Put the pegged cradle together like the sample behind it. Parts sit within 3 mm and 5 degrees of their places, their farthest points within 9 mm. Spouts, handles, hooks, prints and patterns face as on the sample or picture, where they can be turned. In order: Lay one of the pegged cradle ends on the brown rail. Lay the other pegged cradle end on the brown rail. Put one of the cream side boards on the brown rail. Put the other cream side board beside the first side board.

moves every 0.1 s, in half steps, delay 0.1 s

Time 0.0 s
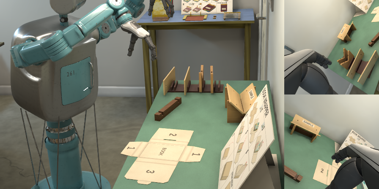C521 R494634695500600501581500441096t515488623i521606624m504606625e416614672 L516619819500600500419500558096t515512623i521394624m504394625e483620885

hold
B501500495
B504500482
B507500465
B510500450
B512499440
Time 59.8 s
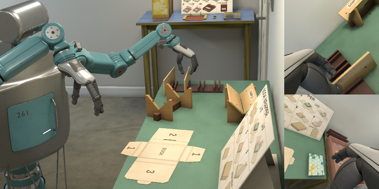C521 R454634568500600501570500429096t515488623i521606624m504606625e374614559 L544681779500600500402500519023t515472625i521434625m505433625e460664766

L500524500t500494500i500505500m500505500
L500514500t500495500i500505500m500505500
Lt500495500i500505500m500505500
Lt500495500i500506500m500506500
Lt500495500i500506500m500506500
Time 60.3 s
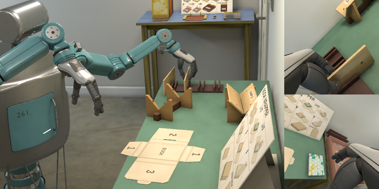C521 R454634568500600501570500429096t515488623i521606624m504606625e374614559 L544687779500600500402500519009t515465625i521441626m505441626e458666766

Lt500495500i500506500m499506500
Lt500498499i500502499m500501499
Lt501491496i500505497m500502498
Lt501485494i499508496m500503497
Lt502482493i499511495m500505497
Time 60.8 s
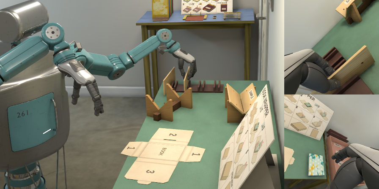C521 R454634568500600501570500429096t515488623i521606624m504606625e374614559 L544687779500600500402500519002t515463625i521446626m504445626e458666766

Lt501484494i499511496
hold
L500490500
L500472500
L500448500
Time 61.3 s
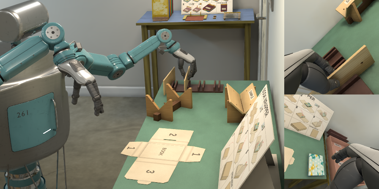C521 R454634568500600501570500429096t515488623i521606624m504606625e374614559 L544686779500600500402500519001t515461624i521446626m504445625e458666766

L500424500
L499408494501502502500
L496402482503504505500
L491418456506506513500
L487448426508512521500
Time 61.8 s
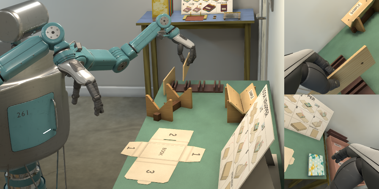C521 R454634568500600501570500429096t515488623i521606624m504606625e374614559 L543667777498600501402498521001t515461624i521446626m504445625e464656766

L480476404511516529500
L478494393512516530500
L477502392514516529500
L477506392512518530500
L477506392513518532500
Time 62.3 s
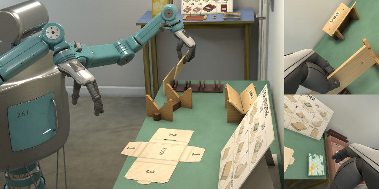C521 R454634568500600501570500429096t515488623i521606624m504606625e374614559 L537660754477596513409474531001t515461624i521446626m504445625e470648764

L479506391513518532500
L478506389512516530500
L476506390510516531500
L477512392510516531500
L478520393510516531500
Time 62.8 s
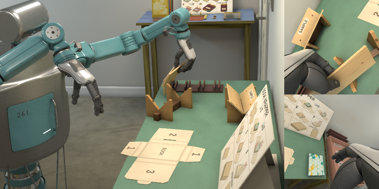C521 R454634568500600501570500429096t515488623i521606624m504606625e374614559 L530661726454584530426446539001t515461624i521446626m504445625e480635756

L480538408509514525500
L485560434506510517500e526488462
L491568463502506511500e514506482
L497556483e506512494
L500534496
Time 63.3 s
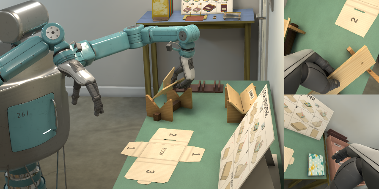C521 R454634568500600501570500429096t515488623i521606624m504606625e374614559 L525672707443570542443429541001t515461624i521446626m504445625e487627745

L500516500
hold
hold
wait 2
L502506499499498498500
L503510498498496497500
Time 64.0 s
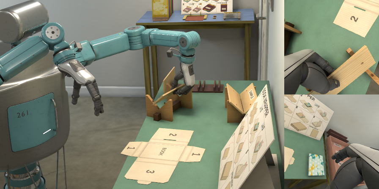C521 R454634568500600501570500429096t515488623i521606624m504606625e374614559 L525676706443571542443429542001t515461624i521446626m504445625e487628745

L504512500497496495500
L503512501
hold
L501502497499500498500
hold
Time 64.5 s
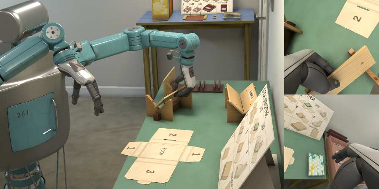C521 R454634568500600501570500429096t515488623i521606624m504606625e374614559 L526679706444573539440431542001t515461624i521446626m504445625e487629746

L500500500
hold
hold
hold
L502502499
L503504498i499512495m501504498
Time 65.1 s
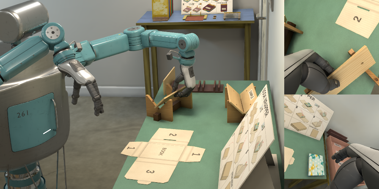C521 R454634568500600501570500429096t515488623i521606624m504606625e374614559 L526679706444573539440432542001t515461624i521446626m504445625e487629747

L503506498501498502500
L502506499
L500506500500500500500
L500506500
L500506500
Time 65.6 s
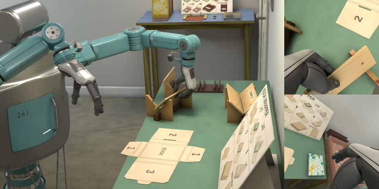C521 R454634568500600501570500429096t515488623i521606624m504606625e374614559 L526680705444573539440432541001t515461624i521446625m505445625e487629746

L502506499
L503508498
L503508498
hold
hold
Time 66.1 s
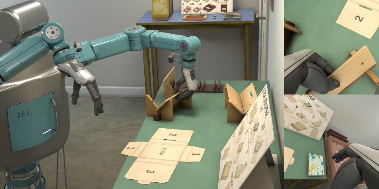C521 R454633568500600501570500429096t515488623i521606624m504606625e374614559 L527682705444573539440432541001t515462624i521447625m505445625e488629745

hold
L500502500t501492498i499505498m500502500
L499500498t500499500i500499500m500499500
Lt500501500
Lt500501500i500498500m500498500
Lt500502500i500498500m500498500
Lt500502500i500497500m500497500
Lt501508499i500491500m500492500
Lt501506499
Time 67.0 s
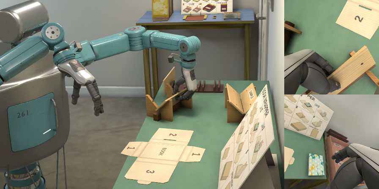C521 R454634568500600501570500429096t515488623i521606624m504606625e374614559 L527682704444573539440432541007t514465625i521443625m505443625e488629745

Li500494500
Lt500502500
Lm499499500
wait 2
L510486494
L523470483
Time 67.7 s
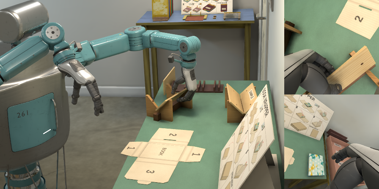C521 R454634568500600501570500429096t515488623i521606624m504606625e374614559 L527682704444573539440432541022t515472624i521435625m504435625e488629745

L535448473
L539434476
L522434510496498493500
L501446551493494485500t500501500i500499500m500499500
L487468588490490480500
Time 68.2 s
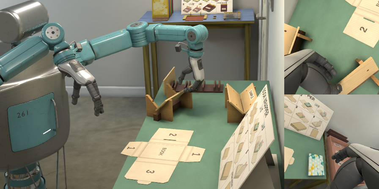C521 R454634568500600501570500429096t515488623i521606624m504606625e374614559 L534668701445574538438433542022t515472624i521435625m504435625e491622737

L483488605490490476500
L482500610490490476500
L480502612489490474500e439586571
L480502612489488474500
L480502614490488476500
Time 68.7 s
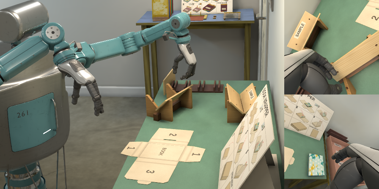C521 R454634568500600501570500429096t515488623i521606624m504606625e374614559 L531665727460588524422453542023t515473624i521434625m504434625e477640759

L480504612488490477500e436560538
L482504610490490476500e428540540
L481502613490490476500e422522542
L481500613489490474500e432524531
L480502612489488474500e443530519
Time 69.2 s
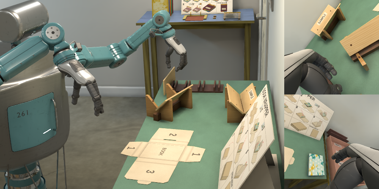C521 R454634568500600501570500429096t515488623i521606624m504606625e374614559 L526666756479597511410477537023t515473624i521434625m504434625e459654771

L481508609490488476500
L484528591492492479500
L489550566495494484500
L493554535497496492500
L497544511
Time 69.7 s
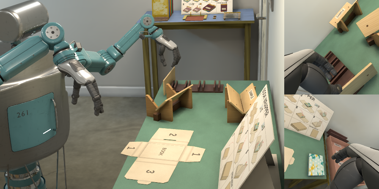C521 R454633568500600501570500429096t515488623i521606624m504606625e374614559 L523672781499600500405499530023t515473624i521434625m504434625e446663773

L500524500
hold
hold
hold
L500510500
L502522499
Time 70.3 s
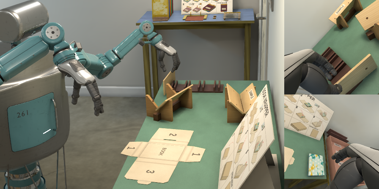C521 R454634568500600501570500429096t515488623i521606624m504606625e374614559 L523678782499600500404499529023t515473624i521434625m504434625e444666772

L501534502
L501536502t500498500i500503500m500502500
L500532500t500496500i500505500m500504500
L500526500t500496500i500505500m500504500
L500514500t500496500i500505500m500504500
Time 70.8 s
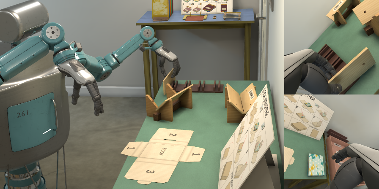C521 R454634568500600501570500429096t515488623i521606624m504606625e374614559 L523685782499600500404499529020t515471624i521437625m504436625e442669771

Lt500497500i500505500m500504500
Lt500497500i500505500m500504500
Lt500497500i500505500m500505500
Lt500496500i500506500m500505500
Li500505500m500505500
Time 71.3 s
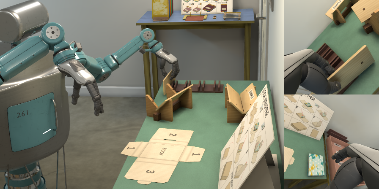C521 R454634568500600501570500429096t515488623i521606624m504606625e374614559 L523687782499600500404499529007t515466624i521444626m504442625e441670771

Lt500501500i500501499m500505500
Lt500497499i500504498m500500499
Lt501490497i499507497m501501499
Lt501484495i499510497m501502498
Lt501484494i499510496m500504498
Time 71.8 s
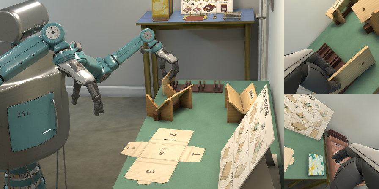C521 R454634568500600501570500429096t515488623i521606624m504606625e374614559 L523687782499600500404499529003t515465624i521448625m504446625e441670771

L500490500t502485495i499511496
L500472500m500505498
L500444500
L500418500
L499402491498500497500
